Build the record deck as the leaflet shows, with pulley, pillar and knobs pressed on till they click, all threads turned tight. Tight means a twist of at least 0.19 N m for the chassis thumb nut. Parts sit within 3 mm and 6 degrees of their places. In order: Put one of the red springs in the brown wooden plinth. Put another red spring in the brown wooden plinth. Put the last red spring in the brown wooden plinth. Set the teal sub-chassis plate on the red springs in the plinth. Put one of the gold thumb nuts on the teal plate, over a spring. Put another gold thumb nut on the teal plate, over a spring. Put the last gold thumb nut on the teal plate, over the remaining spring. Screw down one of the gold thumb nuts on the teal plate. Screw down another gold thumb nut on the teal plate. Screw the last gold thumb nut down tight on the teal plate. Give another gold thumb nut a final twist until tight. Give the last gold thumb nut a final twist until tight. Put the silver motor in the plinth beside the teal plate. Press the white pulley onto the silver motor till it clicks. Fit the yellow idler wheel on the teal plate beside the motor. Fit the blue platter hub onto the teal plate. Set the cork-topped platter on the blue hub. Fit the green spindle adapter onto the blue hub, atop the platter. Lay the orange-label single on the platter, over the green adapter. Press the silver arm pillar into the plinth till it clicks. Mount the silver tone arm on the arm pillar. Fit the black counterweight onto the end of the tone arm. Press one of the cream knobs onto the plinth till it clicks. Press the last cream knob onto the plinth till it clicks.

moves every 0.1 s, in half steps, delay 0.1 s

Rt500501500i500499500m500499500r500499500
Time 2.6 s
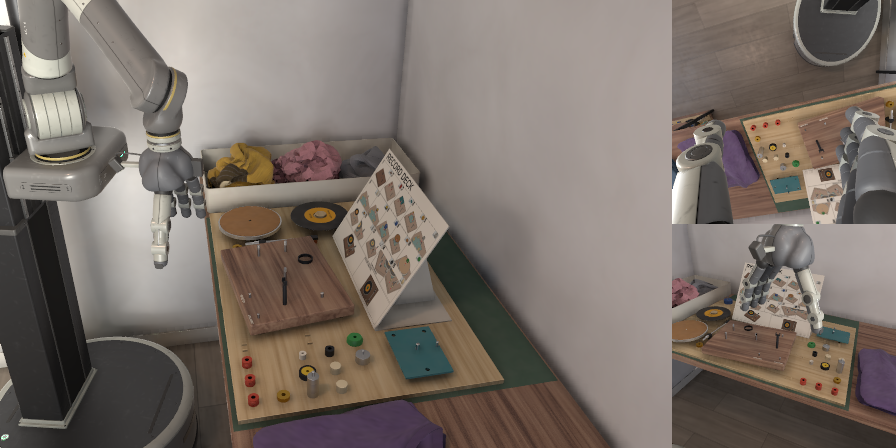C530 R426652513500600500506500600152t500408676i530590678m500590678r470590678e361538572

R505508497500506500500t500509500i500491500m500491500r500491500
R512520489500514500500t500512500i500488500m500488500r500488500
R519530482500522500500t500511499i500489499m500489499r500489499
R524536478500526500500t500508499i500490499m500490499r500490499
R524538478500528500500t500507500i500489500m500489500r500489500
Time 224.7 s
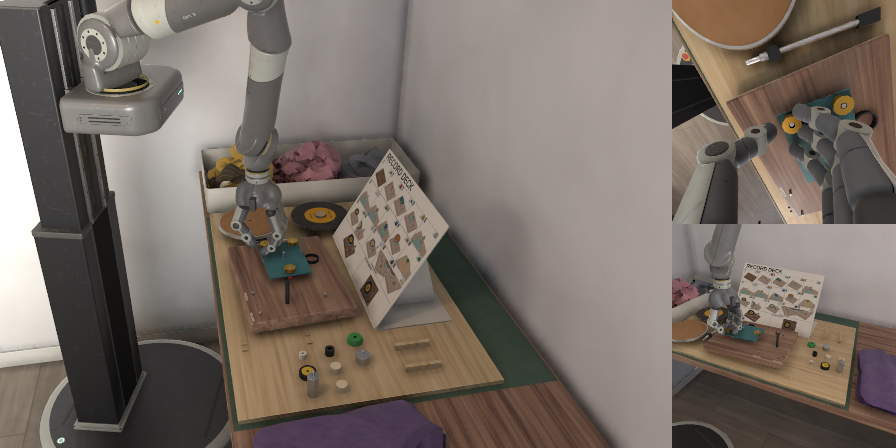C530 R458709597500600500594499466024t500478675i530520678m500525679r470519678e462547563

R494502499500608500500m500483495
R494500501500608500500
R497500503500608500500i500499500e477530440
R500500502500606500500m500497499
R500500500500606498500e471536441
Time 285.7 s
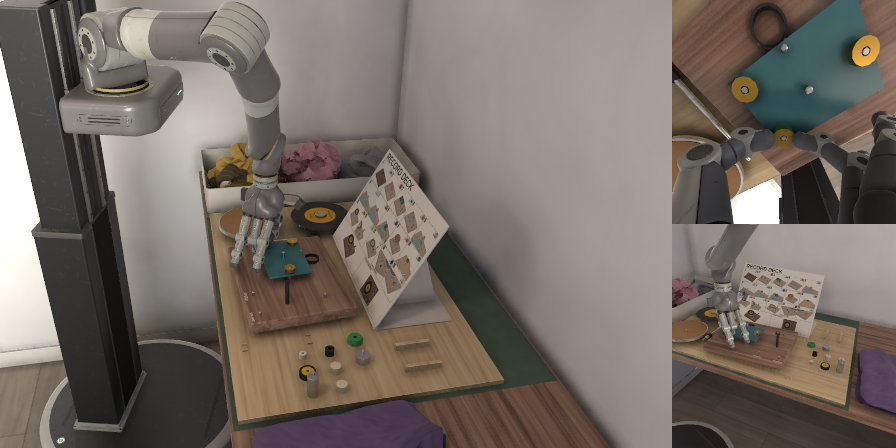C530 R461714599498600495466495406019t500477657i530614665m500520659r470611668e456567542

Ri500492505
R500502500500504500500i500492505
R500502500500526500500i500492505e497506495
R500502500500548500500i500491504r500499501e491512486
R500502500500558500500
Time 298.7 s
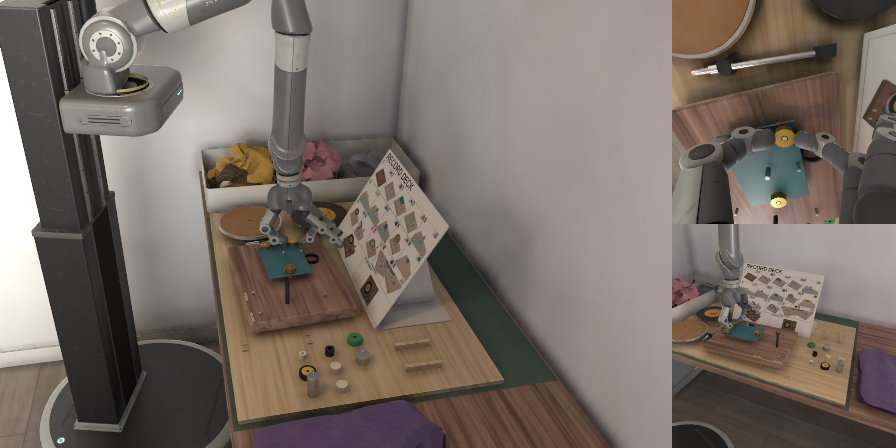C530 R478714605504600500600496503021t500478658i530621660m500522660r470624657e470546606

Rt500516489i500494505m500470481r500493506
Rt500515491i500492506m500472483r500493506
Rt500516491i500492506m500472484r500492506
Ri500493505r500492506
Ri500493505r500492506
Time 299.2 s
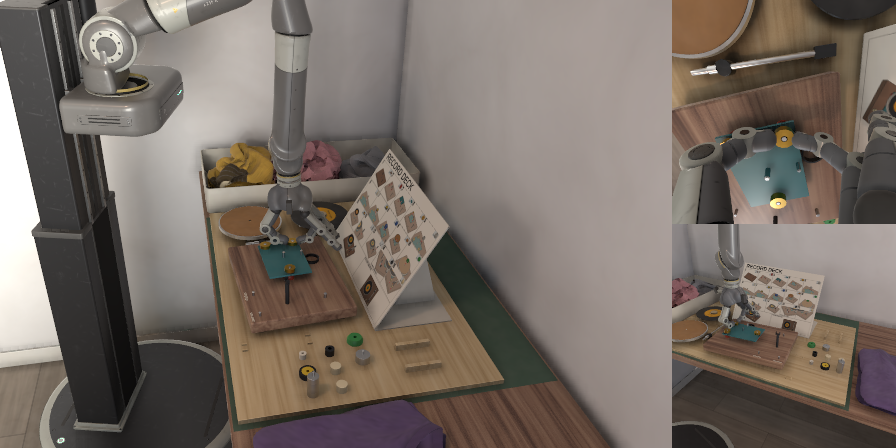C530 R478714605505600500600495503017t500479657i530612667m500520659r470615665e470546606

Ri500494504m500472483r500492505
R498500500500504500500
R498500500500524500500i500499500r500497502
R500500500500546500500i500499500r500496502
R500500500500558500500i500498501r500496502
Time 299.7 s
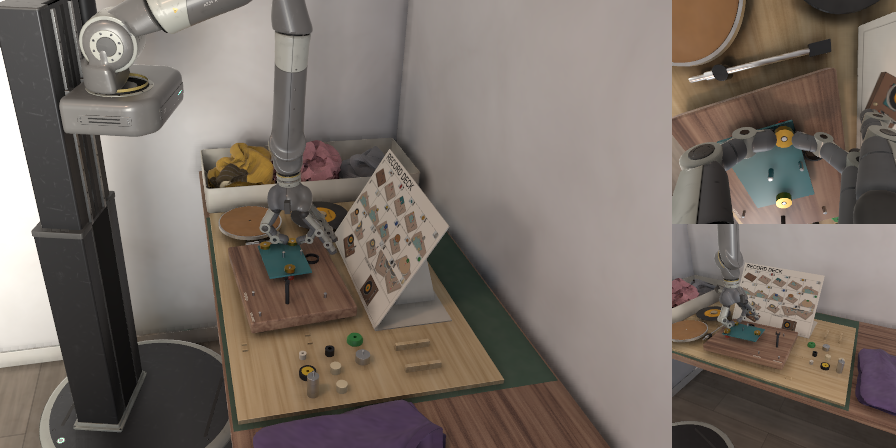C530 R478714605505600499599495491017t500479657i530606672m500520659r470606671e470546607

R498500500500560500500i500495503r500497501
R498500500500560500500i500495503r500497502
R500500500500556500500r500496502
R500500500500538500500
R498500500500518500500r500498500
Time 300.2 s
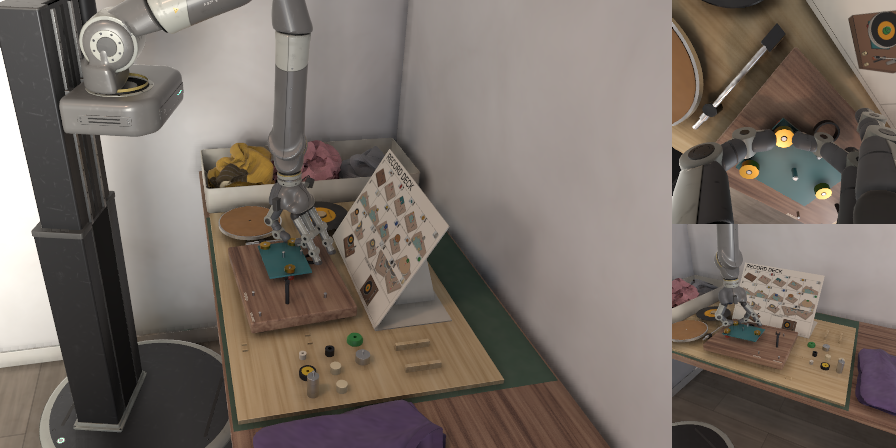C530 R478714605504600497580495440018t500479657i530601674m500520659r470599675e470546608

Rr500498500
Rr500497501
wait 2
Rt500509496m500484493
Rt500500501m500499500r500501499
Rt500498500m500501500
Rt500497500m500502500
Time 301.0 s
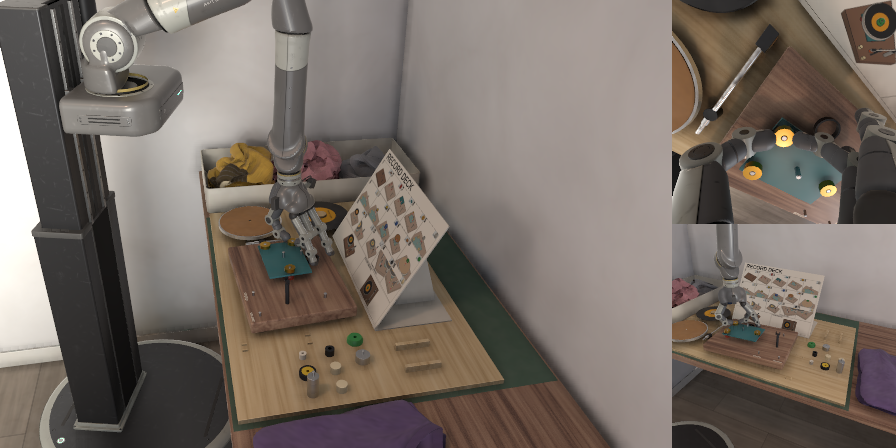C530 R478714605504600497579495439020t500478658i530600674m500521660r470595676e470546608

Rt500496499m500502499
hold
Rm500501500
Rm500501500
R502500500500480500500
R502500500500442500500
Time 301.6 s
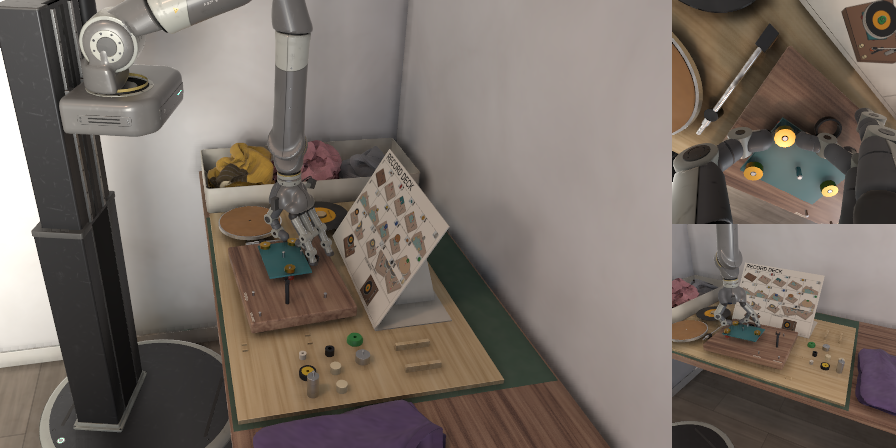C530 R478714605504600497580495440027t500474657i530600674m500524660r470596675e470546608

R500498500500416500500i500507496r500508496
R500498500500410500500t500500501i500514491r500514492
R500500500500430500500i500518488r500521487
R500500500500468500500t500500501i500516488r500518489
Ri500510492r500511493
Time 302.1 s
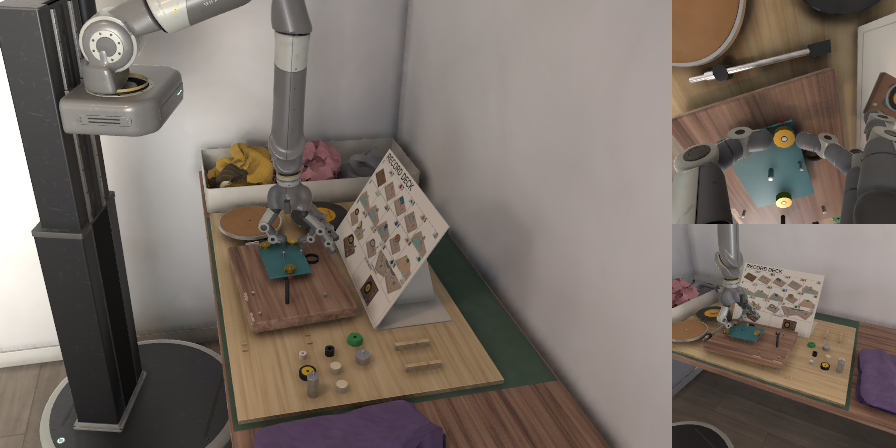C530 R478714605505600500600495500027t500474657i530612667m500525660r470609668e470546607

R500500500500500500500i500505495r500508494
Ri500505496
Rt500505500i500505495m500496500r500504496
hold
Rm500496500
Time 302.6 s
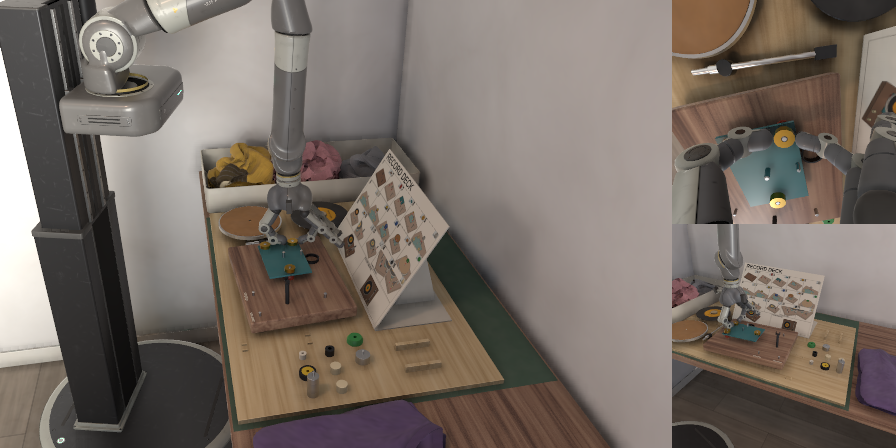C530 R478714605505600500600495503024t500475658i530620661m500523660r470623658e470546607

Rt500501499i500504496m500496498
Rt500508495i500502498m500485492r500495504
Rt500515491i500498501m500475485r500493506
Rt500517490i500495504m500473484r500492506
Rt500517491i500495504m500473485r500492506
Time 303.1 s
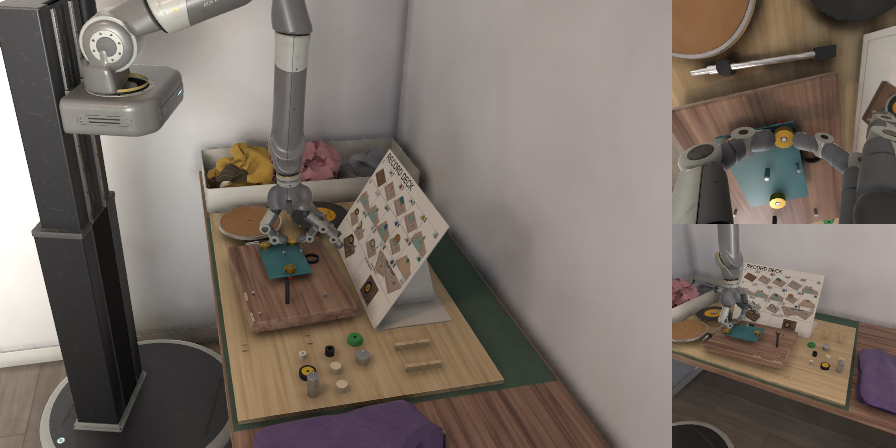C530 R478714605505600500600495503019t500478657i530614666m500520659r470618662e470546607

Ri500496503r500492506
Ri500497502m500473484r500492505
Rt500517490r500492505
Ri500498501r500492505
R498500498500514502500i500498501r500492504
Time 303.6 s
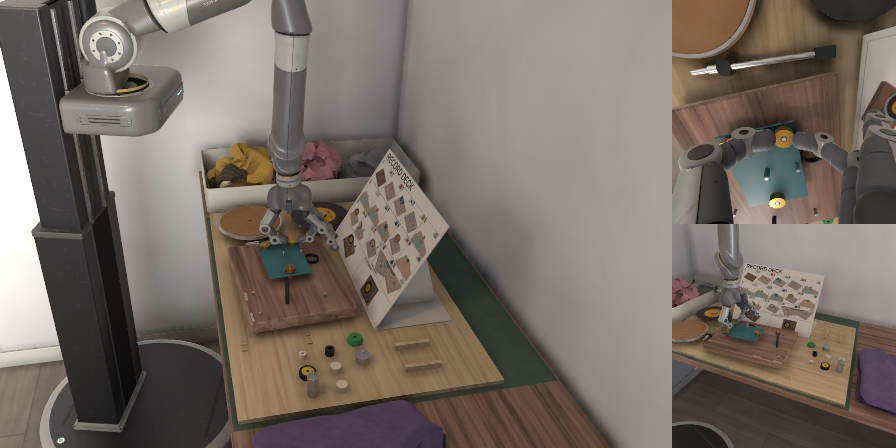C530 R478714605505600500600495504019t500478657i530608670m500520659r470607670e470546607

R498500498500538502500i500497502r500492504
R500502498500556500500i500496502r500493504
R500502498500560500500
R497500497500560500500r500495503
R497500495500562502500i500496502
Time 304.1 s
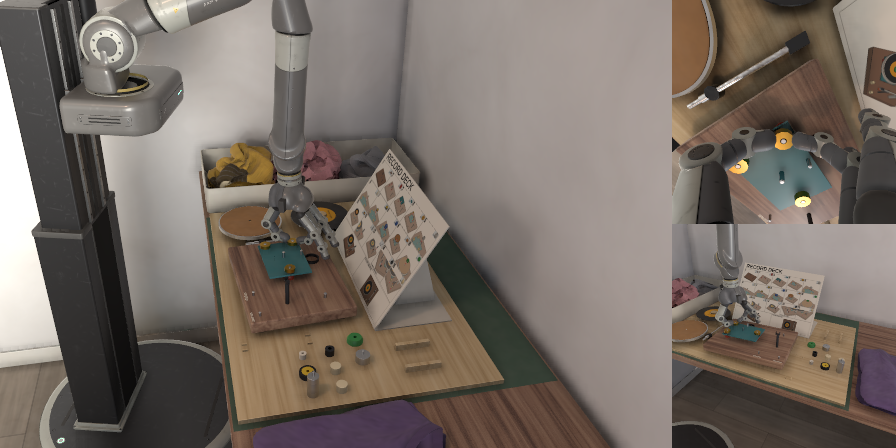C530 R478714606505600498593495465018t500479657i530604672m500520659r470598675e470546607

R495500495500550502500
R495500497500528500500i500495502m500474485
R495502497500514500500
Ri500497501
R495502497500504502500i500496502
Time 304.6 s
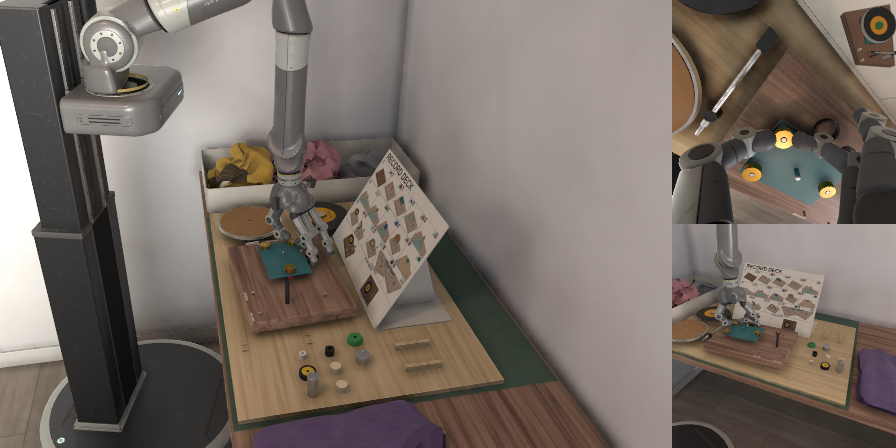C530 R478714605505600497579494439018t500478657i530598675m500520658r470595676e470546608

hold
hold
R500500500500500500500
hold
hold
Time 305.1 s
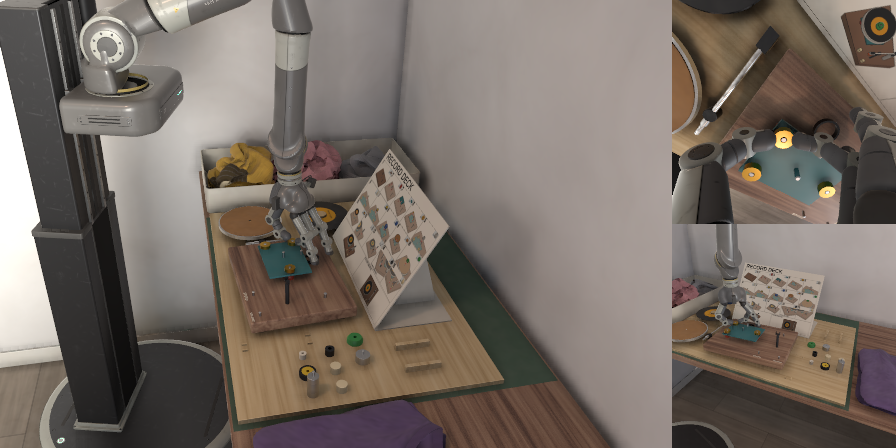C530 R478714605505600496580494440018t500478657i530594677m500519659r470595676e470546609

hold
Rt500510494m500483492
Rt500502499m500497499
Rt500499500m500501500
Rt500497500m500502500
Rt500496500m500503500
Rt500497500
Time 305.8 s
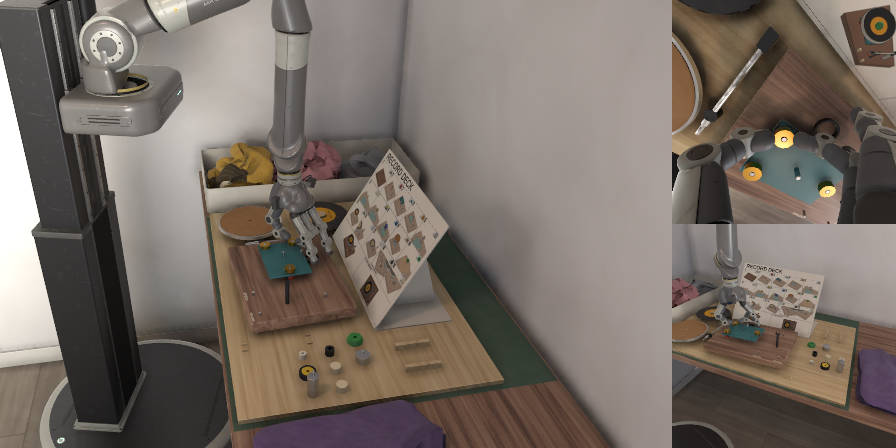C530 R478714605505600496579494439022t500476657i530594677m500521659r470595676e470546609

Rt500498500m500502500
Ri500507497r500507497
Ri500517491m500501501r500517491
R498500498500502502500i500523486r500522486
R497494497500504502500i500520487r500519487
R497476497i500512491r500514490
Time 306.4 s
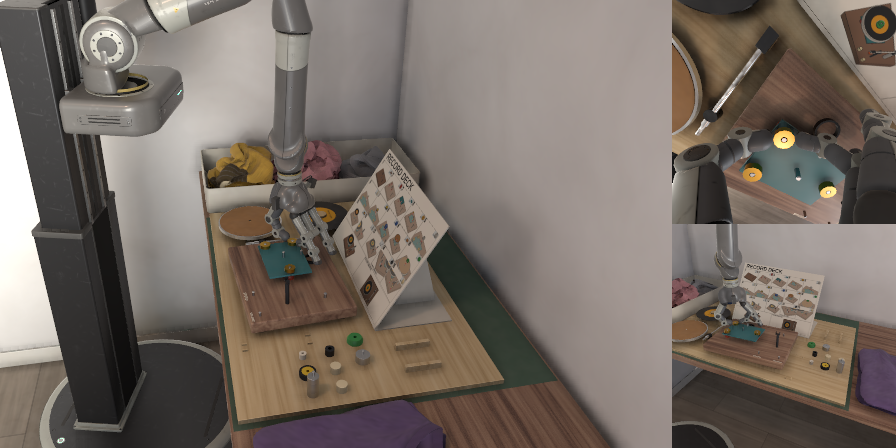C530 R478714605503600497579495438027t500474657i530613667m500524660r470612666e470546608

R499460494500508500500i500508493r500509493
R498458482500524500500
R499462467500544500500
R500468453500564500500i500505496r500501499
R500474443498578500500r500501499
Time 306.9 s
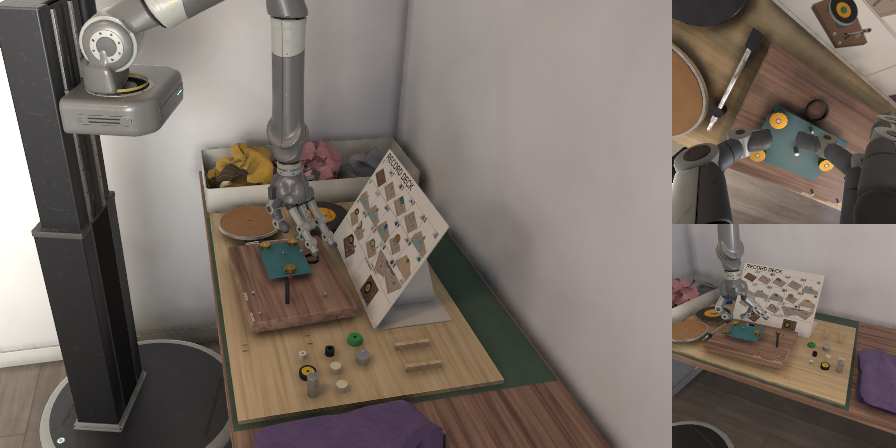C530 R478704600503600496561495421027t500474657i530620661m500524660r470624658e465536605

R501480438498584500500i500505496
R501488440498584498500i500502498
R501494438498584500500
R499502441498580500500
R499510449498570500500i500502498
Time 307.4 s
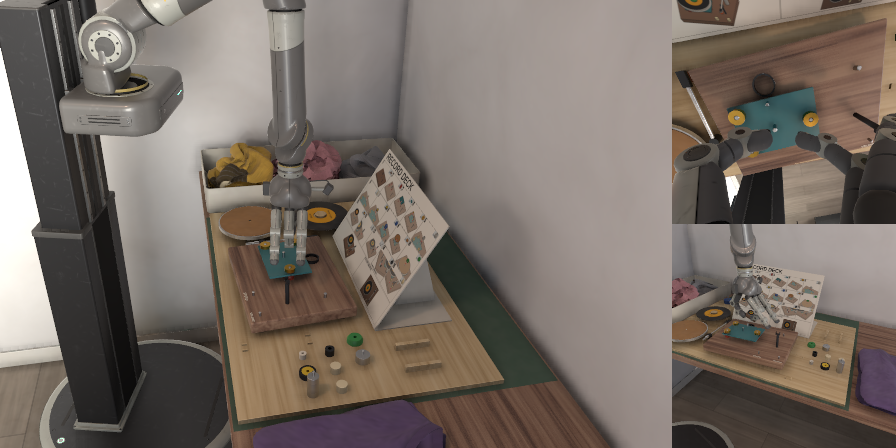C530 R478700583499600494485494401027t500474657i530623659m500524660r470625657e464535600

R499518457498558500500i500503497
R501526469498542500500
R502530479498528500500
R499526488498514500500
R499518496
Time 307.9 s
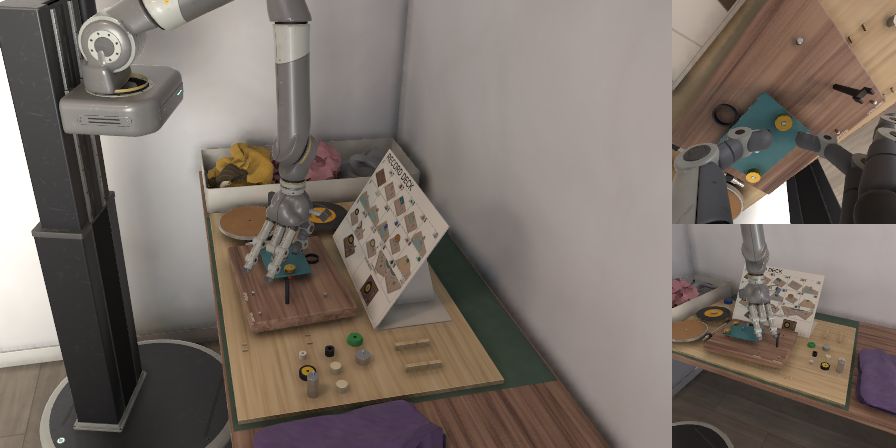C530 R478707574495600494444492417027t500474657i530622659m500524660r470625657e468542598

R498508500500500500500
hold
hold
hold
hold
R502516500
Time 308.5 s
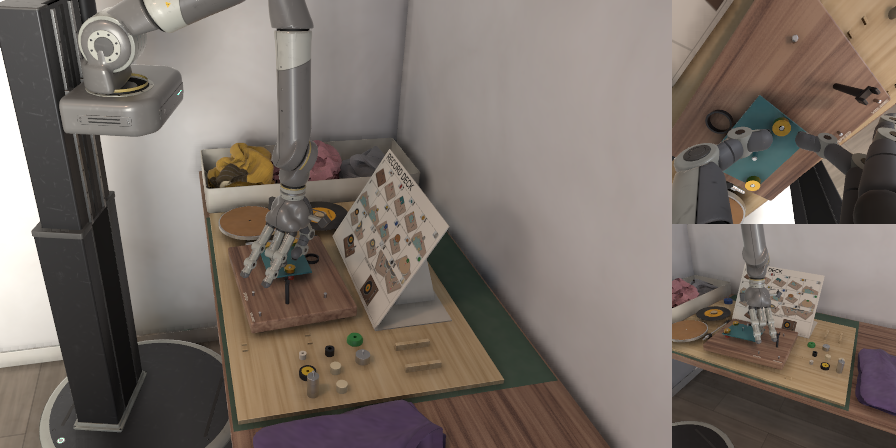C530 R477708573495600494444492418027t500474657i530622659m500524660r470625657e469543598

R502530500
R502530502
R500520502
hold
R500502498
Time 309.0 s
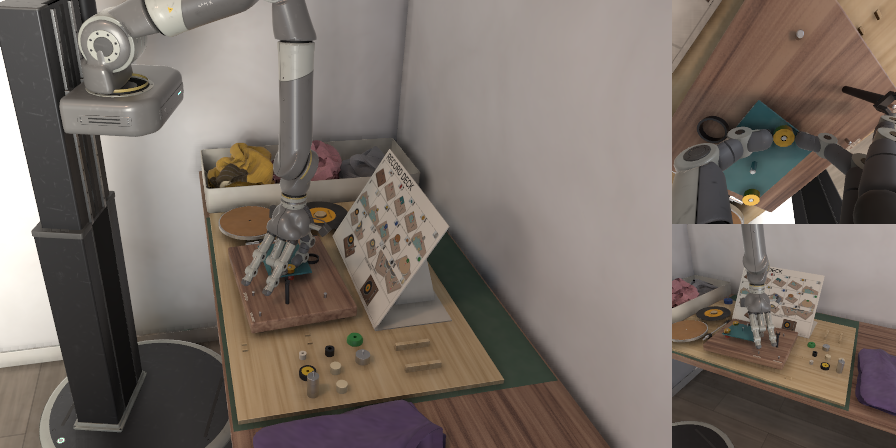C530 R478714574495600494444492418027t500474657i530622659m500524660r470625657e471548595

Rt500499501
hold
Rt500503501i500502498m500496500
Rt500504500m500495500
Rt500504500
Rt500502499m500496498r500499501
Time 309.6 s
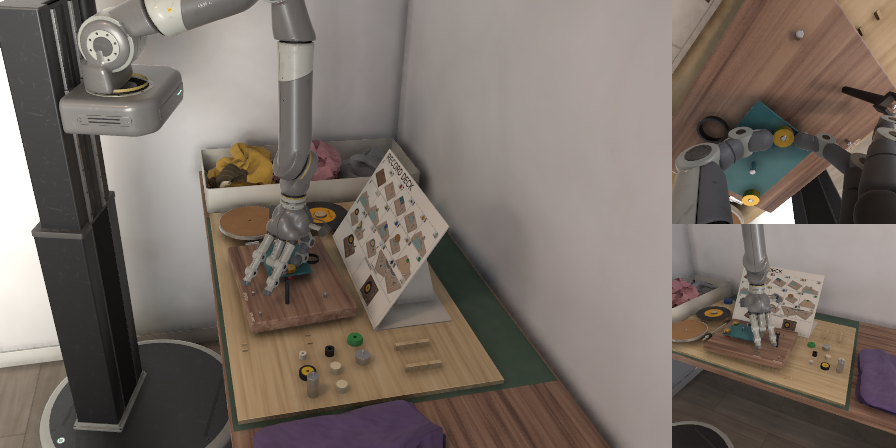C530 R478714574495600494444492418023t500476658i530621660m500522660r470625657e471548595

Rt500508496i500499500m500485492r500494505
Rt500515492i500496503m500475485r500493506
Rt500517490i500493505m500473483r500493506
Rt500518491i500494504m500473485r500492506
Ri500497502r500492506
Ri500499500r500492506
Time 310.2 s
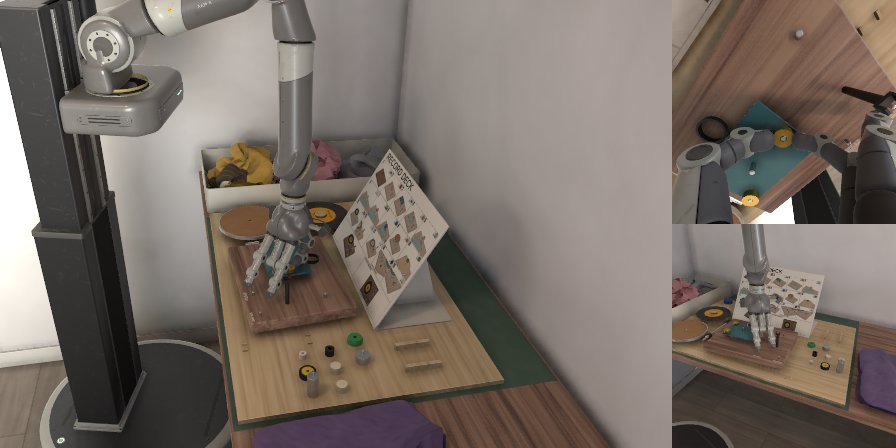C530 R478714573495600494444492418019t500477657i530608670m500520659r470615665e471548595

Rm500473484r500492505
Ri500502498r500492505
R500502500500506500500
R500502500500532500500r500493504
R500502500500562500500
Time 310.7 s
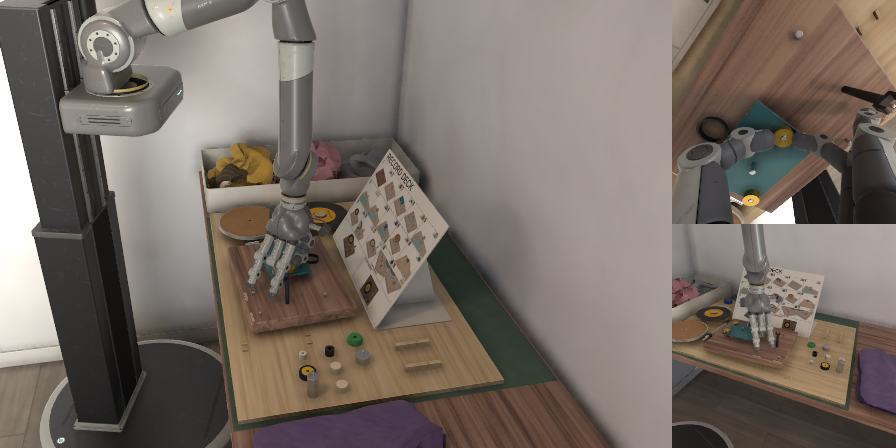C530 R478714574495600494442492419019t500477657i530602674m500520659r470605672e471548596

R500502500500576500500
R500502500500578500500r500497501
R498502500500576498500
R498502500500572498500r500497501
R500502500502550500500r500496501
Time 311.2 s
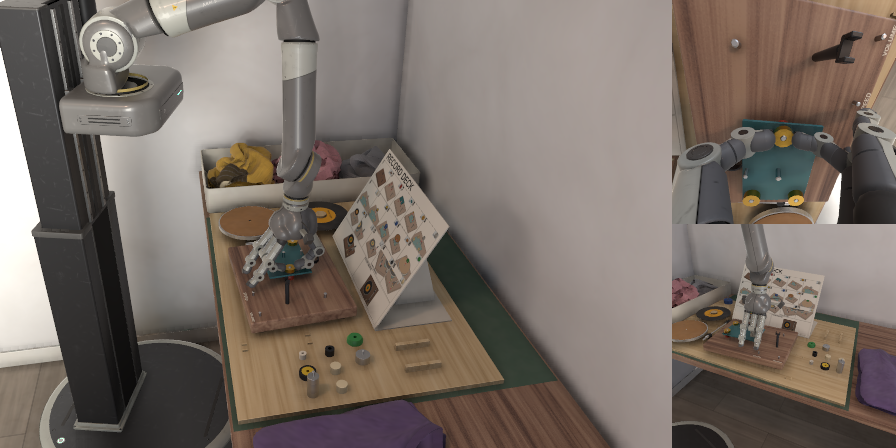C530 R478714573492600498403492477018t500477657i530602674m500519659r470598675e472552607

R501502504502522500500
R501502504500508500500
hold
hold
R500500500500500500500
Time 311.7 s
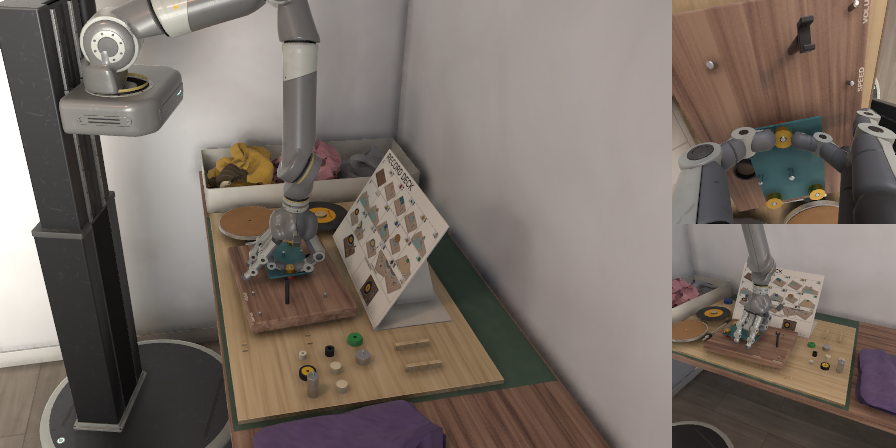C530 R478714573492600499401492493017t500478657i530602674m500519659r470594676e473553608

hold
hold
hold
Rt500515492i500506497m500478487
R500500502t500506497i500502499m500490496
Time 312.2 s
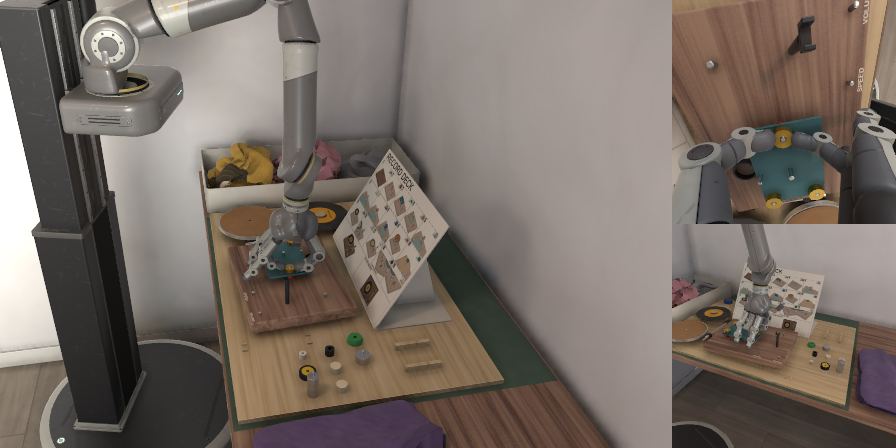C530 R478714573491600499401491493017t500478657i530602674m500519659r470594676e473553609

Rt500499500i500499500m500500501
R498502502t500498500m500502500
Rt500497500i500498501m500503500
R500502502t500497500m500503500
Ri500505498m500503500r500506498
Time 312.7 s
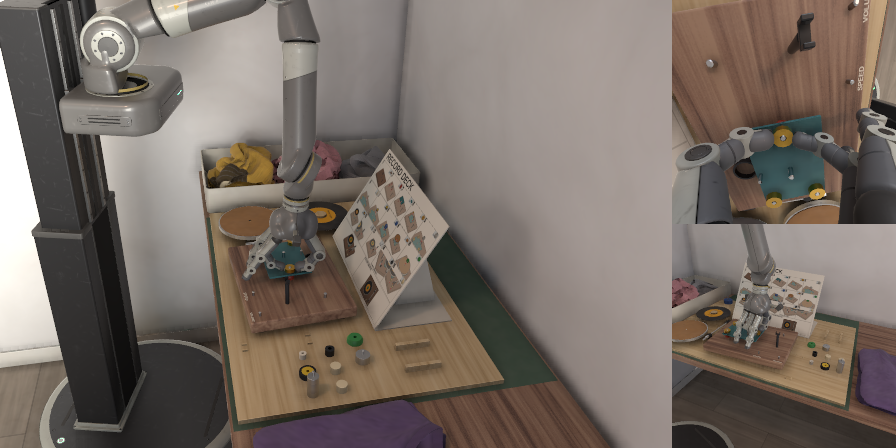C530 R478714574492600500401492493023t500475657i530602674m500522659r470594676e473553609

Rt500497500
R500500498500498498500i500502499
R500500498500474498500i500501500r500501499
R500500498502442500500
R500500500500426502500t500499501
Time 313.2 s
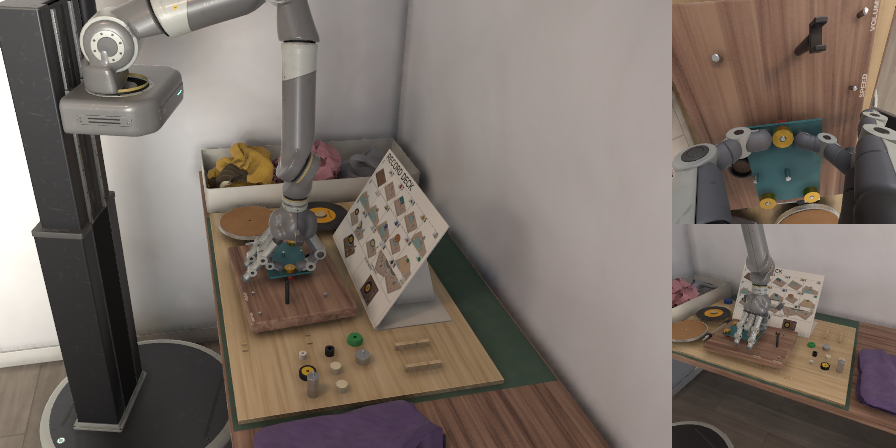C530 R478714574493600498404492472027t500473657i530606672m500523659r470599674e472552605

R500500500500422500500
R500500502500422500500t500500501
R500500498500426500500
R500500500500450500500
R500500500500480500500
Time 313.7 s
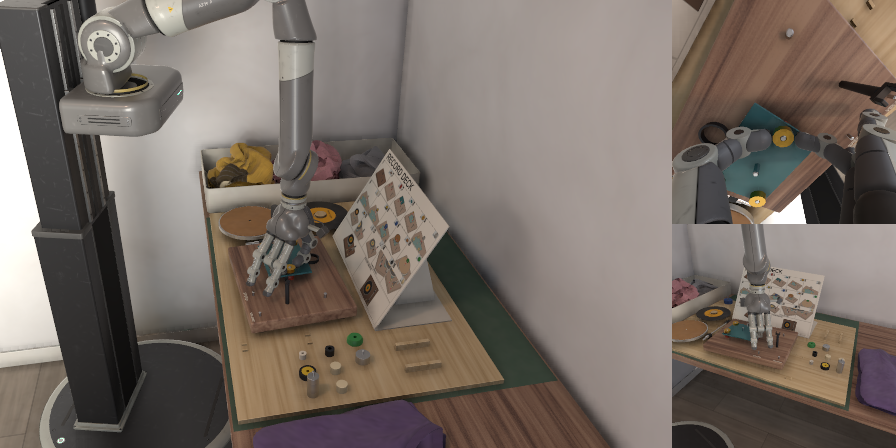C530 R478714573495600494442492419028t500472657i530606672m500524659r470600673e471548596

hold
hold
Rt500505501i500519485m500496501r500525483
R500502500t500505500
Rt500505500m500496501
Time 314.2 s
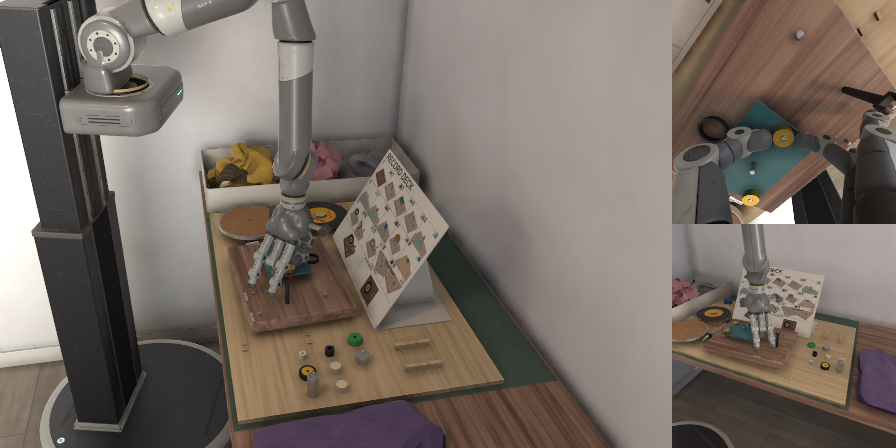C530 R478714574495600494444492418023t500475658i530616664m500522660r470617663e471548595

Rt500500499m500498499
Rt500507496i500502498m500486493r500498502
Rt500513493i500497502m500476486r500494505
Rt500517491i500494505m500472483r500493506
Ri500493505m500474484r500492506
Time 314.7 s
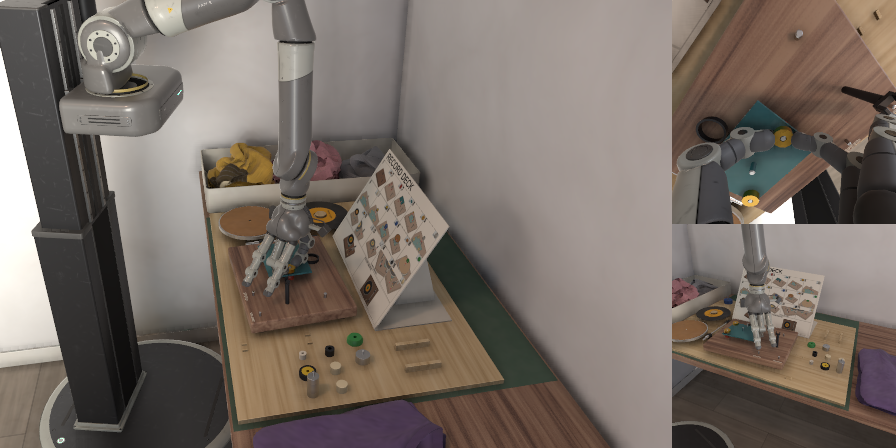C530 R478714573495600494443492418018t500477657i530615665m500519659r470619661e471548595

Rt500518491i500495504m500473484r500492506
Ri500496503r500492506
Ri500494504m500472483r500492505
Ri500497502r500492505
R500500500500512500500r500492505
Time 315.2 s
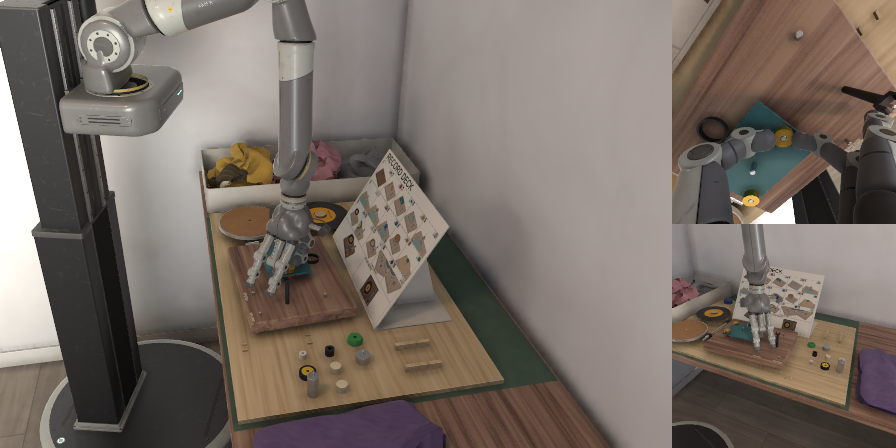C530 R478714574495600494443492418018t500478657i530607671m500519659r470607670e471548596

R500502500500542500500i500499501r500492505
R500502500500564500500i500498501r500492504
R500502500502574500500
R500502500502578500500
R500502500500578500500i500498501r500497501e504514528
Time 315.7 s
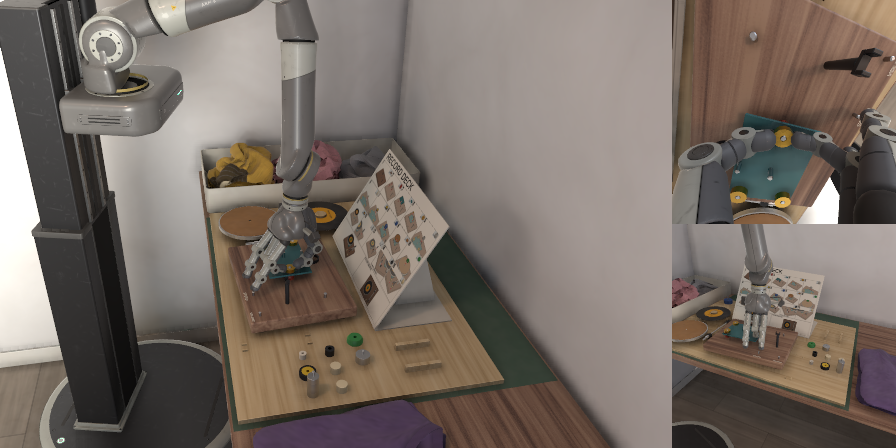C530 R478714574493600497411492454017t500478657i530605672m500519659r470598675e472551603

R500502500500566500500
R500502502500540500500i500497502r500498501
R500502502500518498500
R500502500500508498500
hold
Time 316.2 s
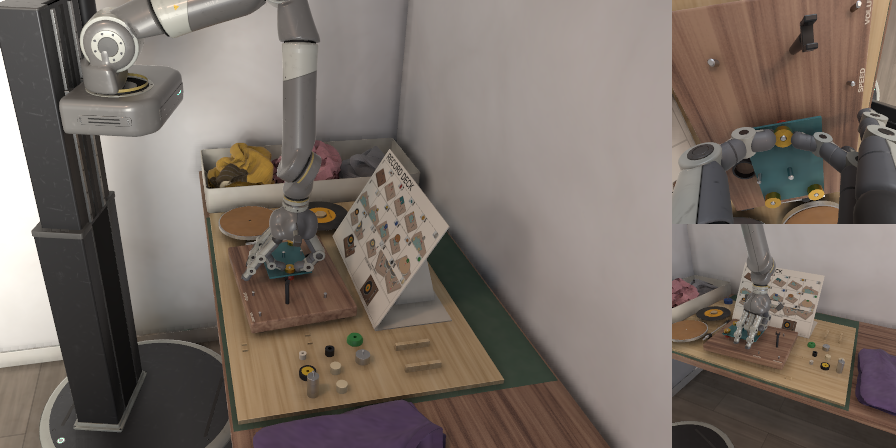C530 R478714574492600499401492492017t500478657i530602674m500519659r470595676e472553608

Ri500501499
hold
Rt500511495m500482491
Rt500502499i500500501m500496499
Rt500499500m500501500
Rt500497500m500502500
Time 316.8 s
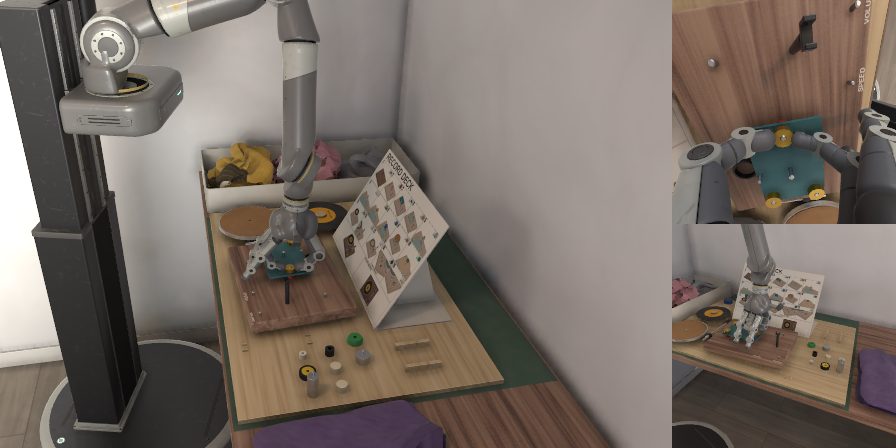C530 R478714574492600499401492492019t500477658i530603673m500520660r470595676e472553608

Rt500496500m500503500
Rm500503500
Rt500497500
Rt500497500
hold
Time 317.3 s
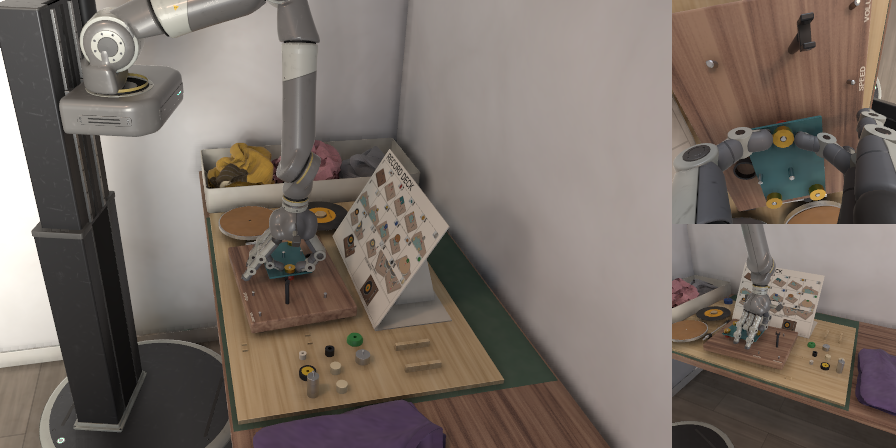C530 R478714574492600500401492493026t500474657i530602674m500523660r470595676e472553608

hold
R500494500t500498501
R500480500
R502468498t500500501i500508495r500511494
R506464490500502500500t500501500i500514490m500501500r500519489
R514474479t500502500i500512492r500520488
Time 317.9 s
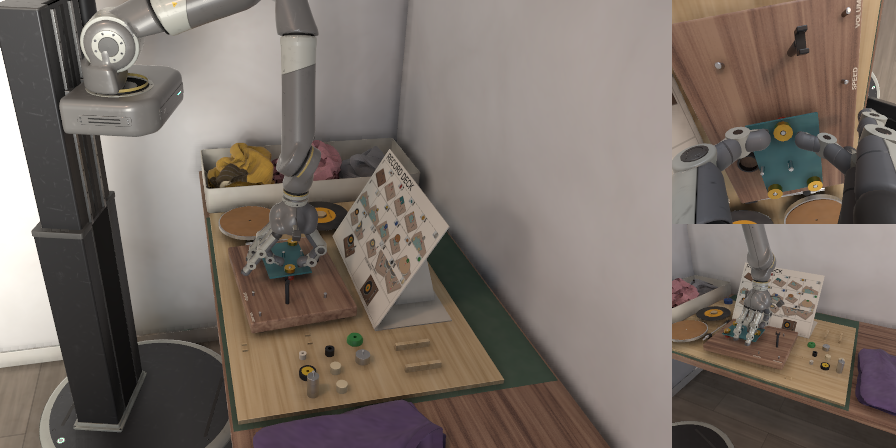C530 R478709573492600500401492493029t500471658i530606671m500524660r470600674e471550609

R527490463500504500500i500507495r500518488
R531506456500506500500i500513489r500511492
R528512459500506500500i500510491r500508493
R519514467i500509492r500505496
R514510479500502498500i500508493
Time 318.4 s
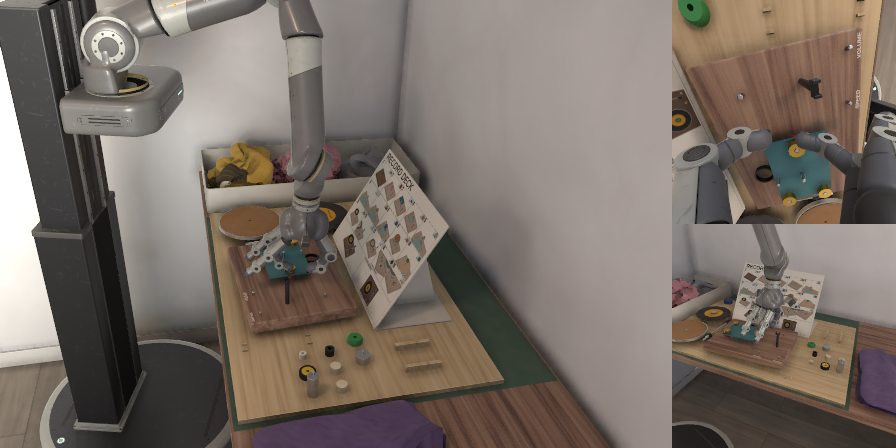C530 R485709563492600500400492498028t500473657i530618662m500524660r470623658e473553607

R508506488i500508493
Ri500505496
hold
hold
Rt500499502m500502502
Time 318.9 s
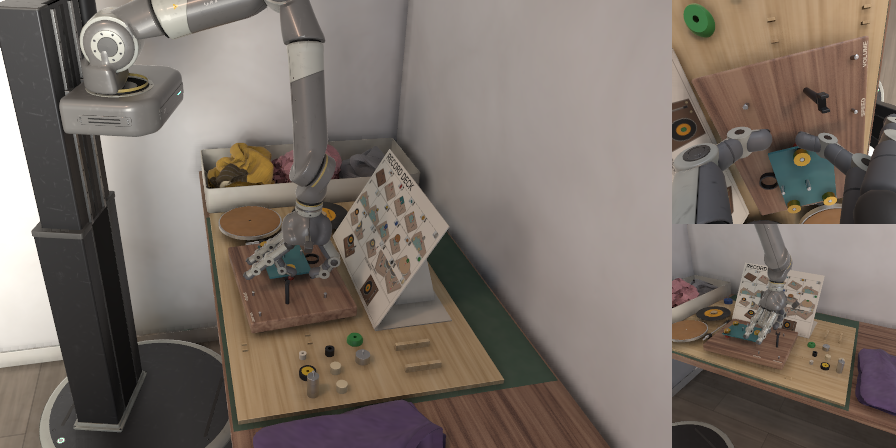C530 R486710561493600500400493498028t500473658i530625657m500524660r470625657e473554606

Rt500488512m500513511
Rt500466521m500535520
Rt500447518m500554517
Rt500450509m500547508
Rt500464499m500533499
Rt500481496
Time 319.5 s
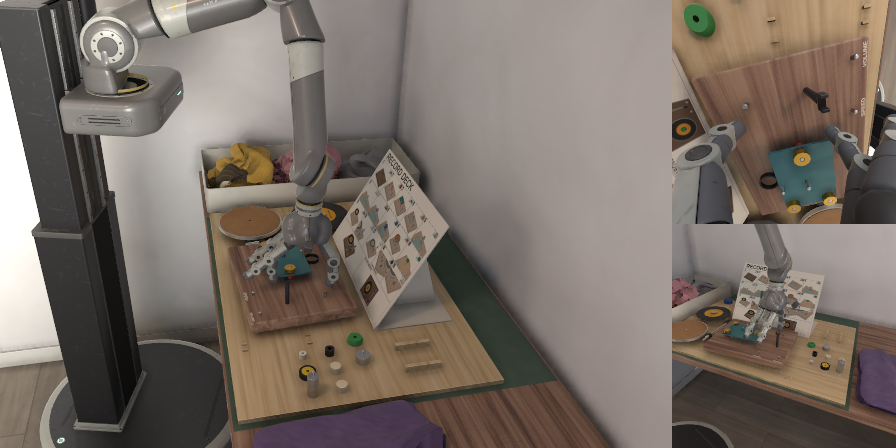C530 R486710561493600500400493498136t500420680i530625657m500580681r470625657e473554606

Rm500507498
hold
R500492500t500505499m500494499
R502476498t500510500m500488500
R505458493500502500500t500510499m500489499
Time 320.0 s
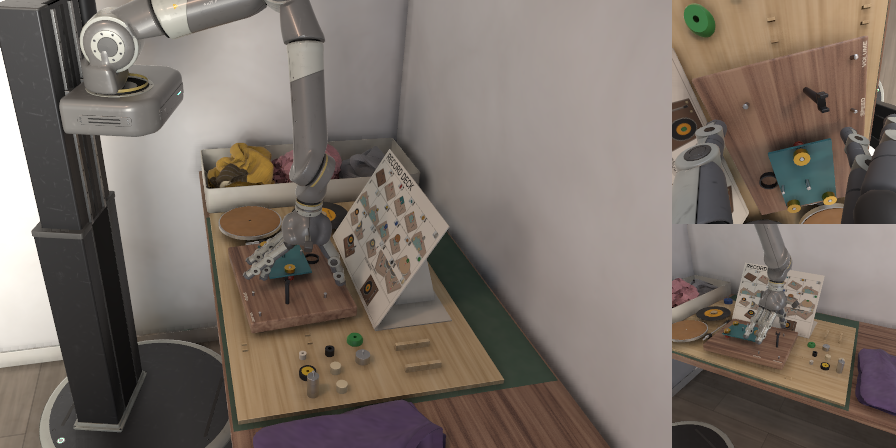C530 R486709561493600500400493498152t500410677i530625657m500589678r470625657e473554606

R509448486t500510499m500489499
R515448476502502500500t500508499m500489500
R521456465500504500500t500507499m500487500
R527466457500506500500t500506500m500487500
R533478454500506500500t500507500m500488500
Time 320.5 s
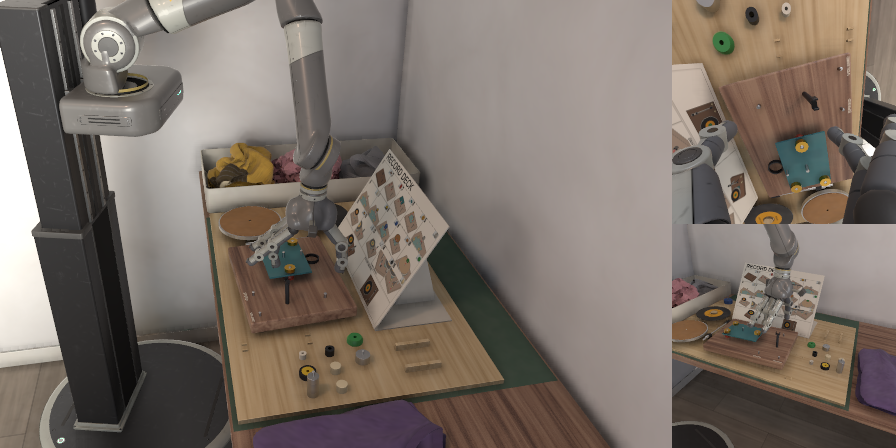C530 R490696556494600500400494501121t500425676i530625657m500569678r470625657e470546607

R536490447500506500500t500508500m500488500
R536500447500506500500t500509500m500487500
R536506447500506498500t500509500m500488500
R534510450500506498500t500509500m500488500
R534512450500508498500t500509500m500488500
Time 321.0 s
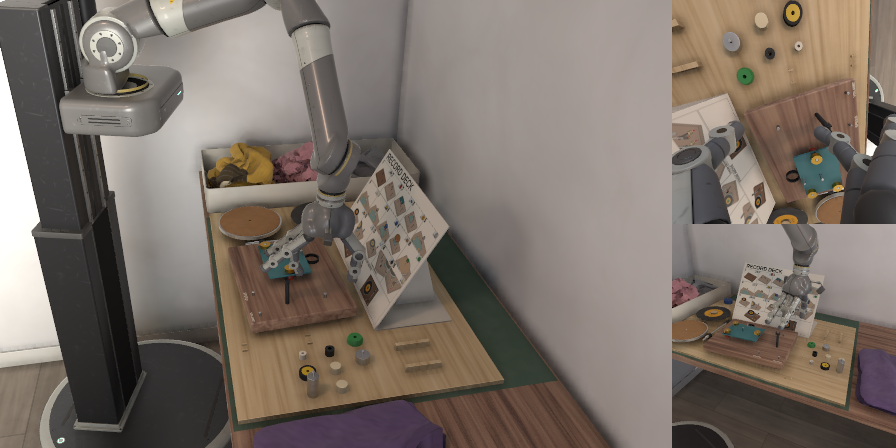C530 R500694541494600501400494507089t500436676i530625657m500549678r470625657e473554599

R534516448500508498500t500510500m500488500
R534520450500506498500t500510500m500488500
R534524452500506498500t500510500m500495500
R532526452500506498500t500511500m500495500
R532528452499506496500t500512500m500497500
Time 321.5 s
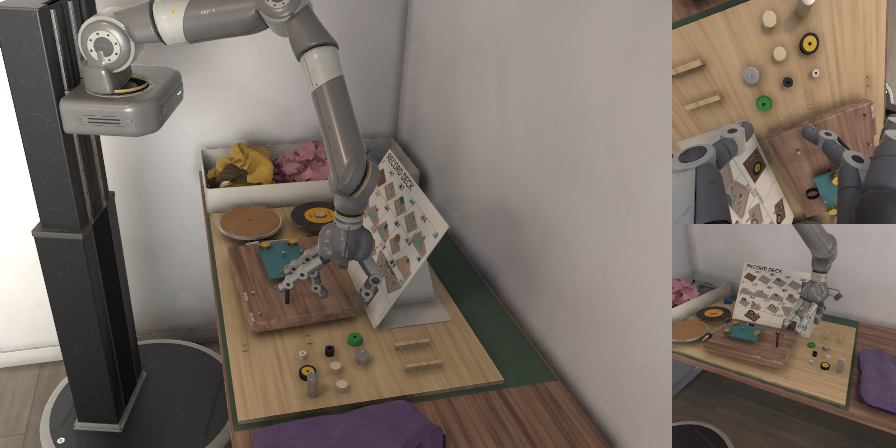C530 R510700527494600501401494514061t500449676i530625657m500534678r470625657e476567589

R531528454499504496500t500512500m500497500
R529530455500504498500t500512500
R529534457500506498500t500502499i500499500m500496499
R527536463500506498500t500509498i500496503m500483496r500498502
R520532471t500505500i500501500m500500501r500500499
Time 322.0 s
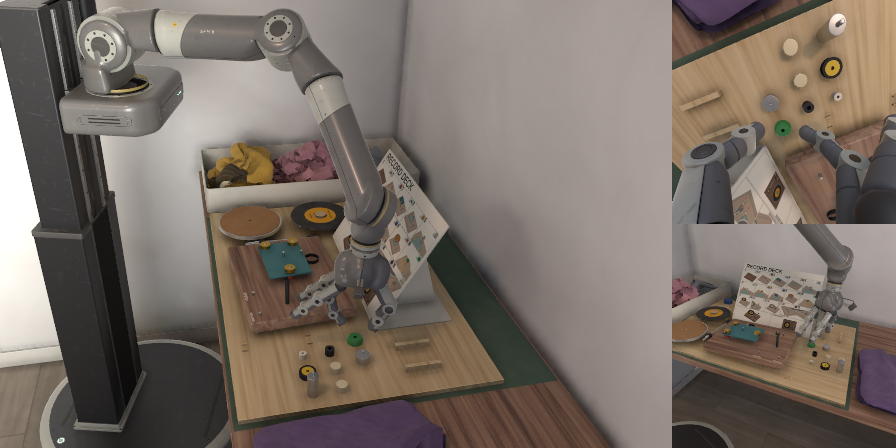C530 R518708515495600502402495519044t500462676i530624658m500529677r470625657e475582578

R511522483t500512498i500498502m500487497r500498501
R505514493500502498500t500502501i500502499m500509502r500502498
Rr500503497
R502502500r500503497
Rr500505496
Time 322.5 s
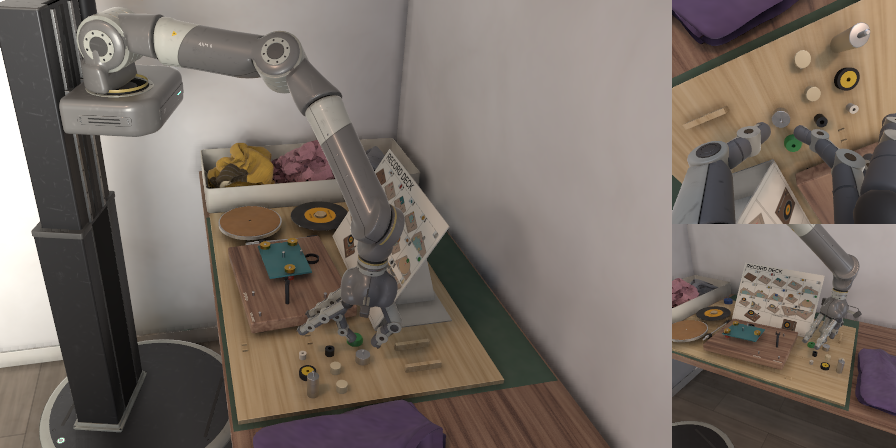C530 R520713511496600502402496520036t500469676i530625657m500528678r470620661e474587575

hold
Rr500505496
Rr500504496
Rr500502498
hold
